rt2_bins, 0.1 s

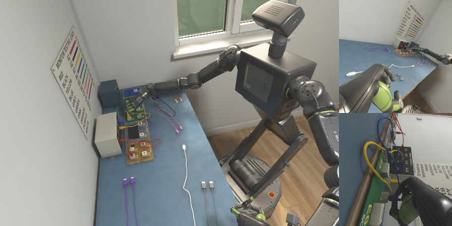R 652 -525 45, 78 -36 -52, 54 81 25, 1, tips 18 34 107, 19 57 108, 7 44 65, -10 41 58, -21 40 52. L 442 363 136, -49 -71 -50, -82 57 0, 16, tips 17 -25 106, 17 -68 108, 6 -44 74, -10 -40 66, -22 -39 60. Base. Camera 787 588 898, -28 -71 -65, -90 43 -9

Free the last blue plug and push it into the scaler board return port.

0 128 128 127 128 128 128 255 128 128 128 128 128 128 128 128 128 128 128 128 128 128 128 128 128 128 128 128 128 213 128 128 128 128 128 128 128 128 128 128 128 128 128 128 128 128 128 128
